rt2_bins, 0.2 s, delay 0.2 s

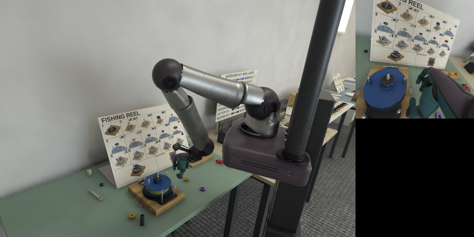R 371 1 112, 23 19 -95, 65 -76 0, 23, tips 16 20 106, 17 73 108, 6 43 74, -10 40 66, -22 39 60. Base. Camera 17 857 732, 36 -86 -35, -91 -41 6

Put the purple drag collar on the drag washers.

0 113 115 118 128 128 97 192 128 128 128 128 128 128 128 128 128 128 128 128 128 128 128 128 128 128
